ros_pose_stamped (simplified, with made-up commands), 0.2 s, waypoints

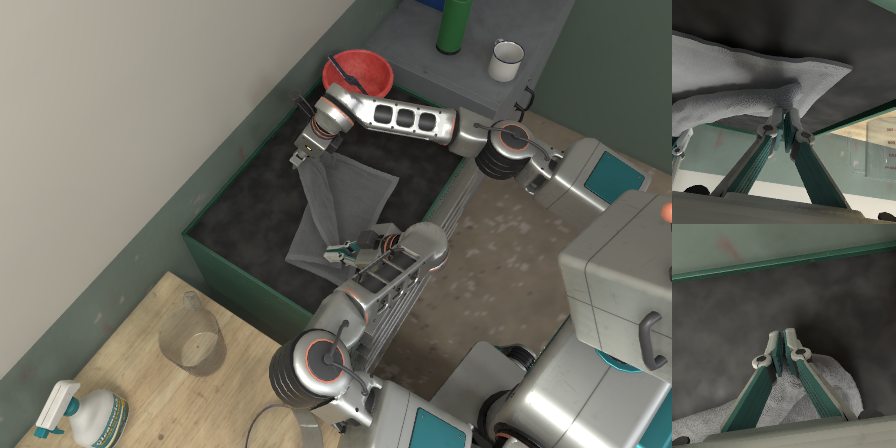R 819 -23 61, 41 10 -91, 25 -97 0, 4. L 587 105 50, 68 21 -70, -31 95 0, 3. Camera 241 485 1126, 32 -36 -88, -74 -67 0
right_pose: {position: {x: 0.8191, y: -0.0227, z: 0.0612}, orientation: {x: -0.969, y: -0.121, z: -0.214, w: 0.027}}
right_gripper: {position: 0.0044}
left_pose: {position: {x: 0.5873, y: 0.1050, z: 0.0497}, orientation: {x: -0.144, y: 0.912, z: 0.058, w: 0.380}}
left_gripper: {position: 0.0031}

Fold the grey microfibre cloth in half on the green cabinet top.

right_pose: {position: {x: 0.8164, y: -0.0204, z: 0.0822}, orientation: {x: -0.968, y: -0.122, z: -0.218, w: 0.028}}
right_gripper: {position: 0.0000}
left_pose: {position: {x: 0.5846, y: 0.1056, z: 0.0503}, orientation: {x: -0.143, y: 0.912, z: 0.058, w: 0.380}}
left_gripper: {position: 0.0028}
